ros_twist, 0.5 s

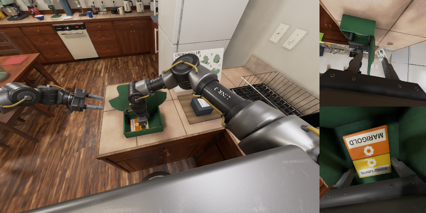R 486 18 17, 0 0 -100, 100 1 0, 103. L 560 226 191, 5 -85 -53, 100 1 7, 56. Head -12 52. Camera 124 -15 645, 60 -13 -79, -21 -98 0

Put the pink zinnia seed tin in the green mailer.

right_twist: {linear: {x: -0.014, y: -0.050, z: 0.195}, angular: {x: 0.00, y: 0.00, z: 0.00}}
right_gripper: {position: 0.102}
left_twist: {linear: {x: 0.000, y: 0.000, z: 0.000}, angular: {x: 0.00, y: 0.00, z: 0.00}}
left_gripper: {position: 0.056}
head: {pan: 0.00, tilt: 0.00}
